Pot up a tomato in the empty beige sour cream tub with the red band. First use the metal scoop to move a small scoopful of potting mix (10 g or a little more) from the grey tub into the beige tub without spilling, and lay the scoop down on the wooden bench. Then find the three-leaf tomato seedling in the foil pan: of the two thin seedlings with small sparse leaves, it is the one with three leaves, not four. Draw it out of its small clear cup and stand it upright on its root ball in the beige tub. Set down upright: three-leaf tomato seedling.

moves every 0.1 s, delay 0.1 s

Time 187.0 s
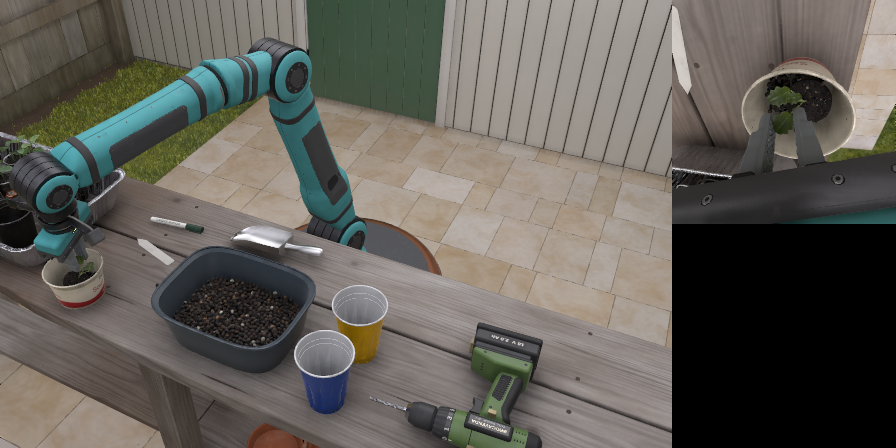C539 R372710486492597523472520406020

R507498504
hold
R502499500
R499499499
hold
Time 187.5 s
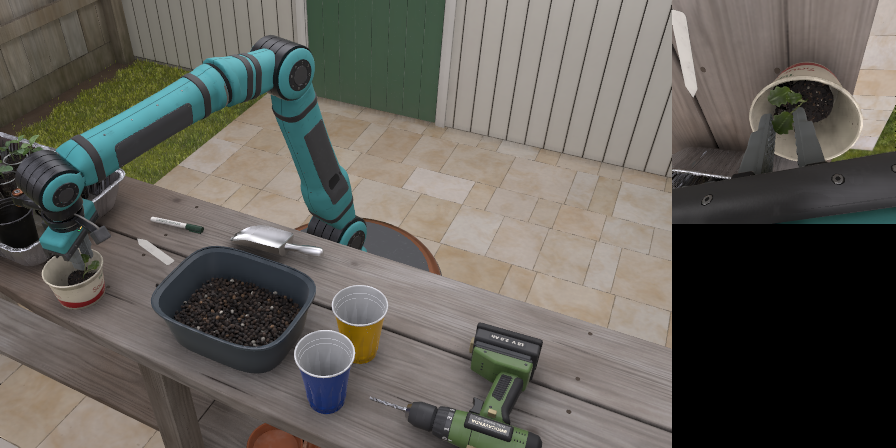C539 R374710487492597523472520406020

R499499500
R500499500
hold
hold
hold
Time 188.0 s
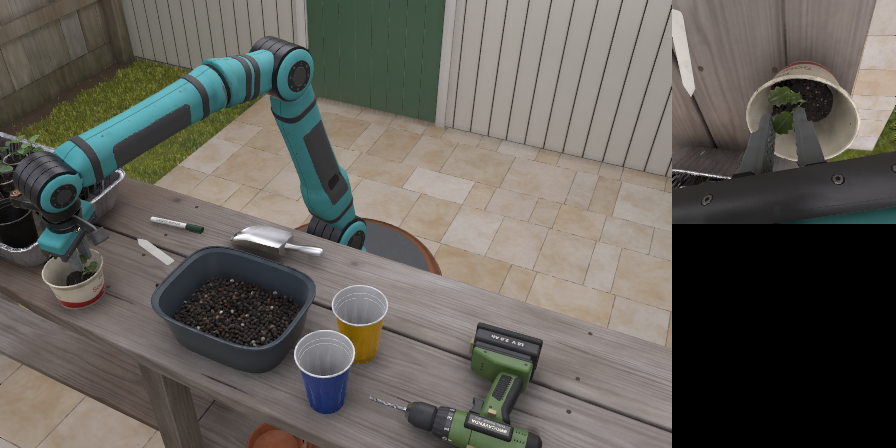C539 R373710486492597523472520406020

hold
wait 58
R501496501
R501491501
R501483501
R501475502
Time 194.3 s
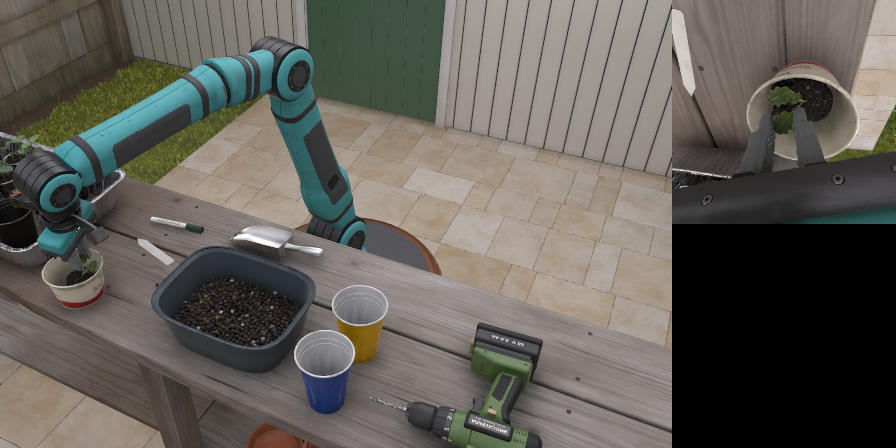C539 R373710486492597523472520406020

R500467503
R500461505
R500458506
R502458509
R508466515
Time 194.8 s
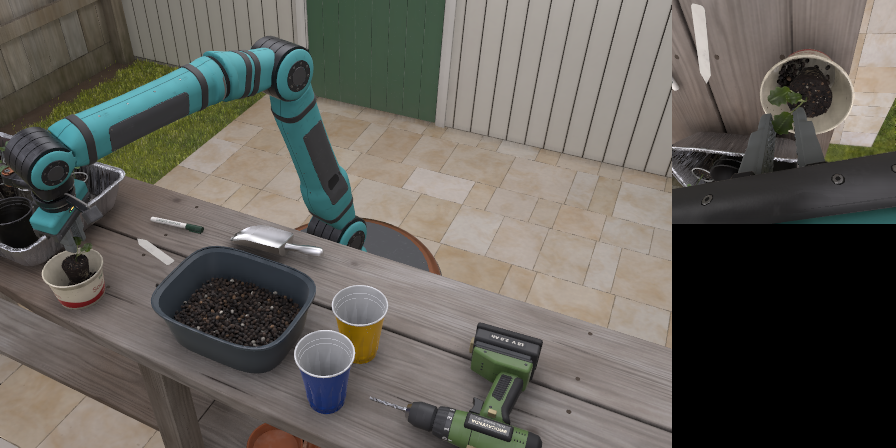C539 R373698487492597523472520406020

R514475521
R518483524
R517489524
R513493517
hold
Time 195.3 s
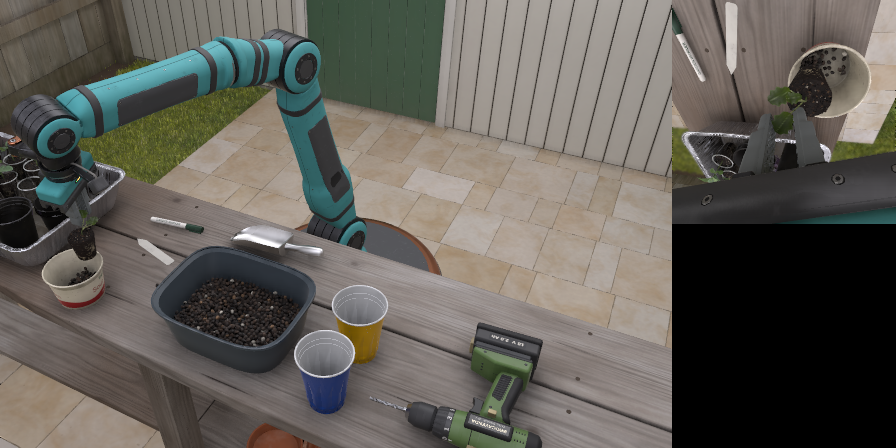C539 R377688495492597523472520406020

hold
hold
hold
hold
R493500496
